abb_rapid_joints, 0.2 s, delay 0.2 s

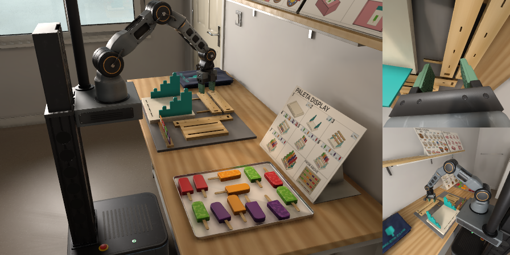R joints -14 47 90 0 43 83, 552 123 118, 0 0 -100, 93 37 0, 57. Torso joints 579. Base. Camera 12 -1536 775, 23 86 -45, 96 -27 -1
MoveAbsJ [-14.1,47.1,90.4,-0.1,42.7,82.7], vmax, fine, tool0;
g_MoveTo 56.7;
Set_torso [579.1];
Set_base [0.0,0.0,0.0];

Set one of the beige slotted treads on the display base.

MoveAbsJ [-16.5,57.7,80.8,0.2,41.6,104.2], vmax, fine, tool0;
